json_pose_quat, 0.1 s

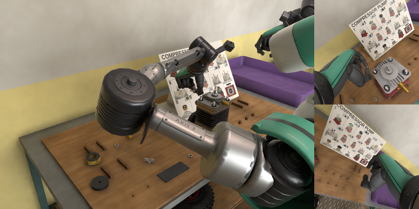R 416 -343 284, 0 1 -100, 100 -9 0, 12, tips 17 28 107, 18 66 108, 6 43 74, -10 41 66, -21 38 59. L 471 -1 207, -2 -24 -97, -97 23 -3, 3, tips 18 -34 106, 18 -57 108, 7 -45 63, -10 -43 56, -22 -42 51. Base. Camera -77 614 578, 69 -56 -46, -63 -78 1
{"right": {"position": [0.416, -0.343, 0.284], "rotation": [0.003, -0.738, -0.675, -0.005], "gripper": 0.012, "thumb": [0.017, 0.028, 0.107], "index": [0.018, 0.066, 0.108], "middle": [0.006, 0.043, 0.074], "ring": [-0.010, 0.041, 0.066], "little": [-0.021, 0.038, 0.059]}, "left": {"position": [0.471, -0.001, 0.207], "rotation": [0.083, 0.616, -0.779, 0.086], "gripper": 0.003, "thumb": [0.018, -0.034, 0.106], "index": [0.018, -0.057, 0.108], "middle": [0.007, -0.045, 0.063], "ring": [-0.010, -0.043, 0.056], "little": [-0.022, -0.042, 0.051]}, "base": [0.000, 0.000, 0.000]}

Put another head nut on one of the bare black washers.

{"right": {"ring": [-0.010, 0.041, 0.065], "little": [-0.021, 0.039, 0.059]}, "left": {"position": [0.455, -0.013, 0.215], "rotation": [0.083, 0.627, -0.770, 0.083], "gripper": 0.000, "thumb": [0.018, -0.038, 0.104], "index": [0.020, -0.051, 0.105], "ring": [-0.010, -0.043, 0.057], "little": [-0.021, -0.042, 0.051]}}
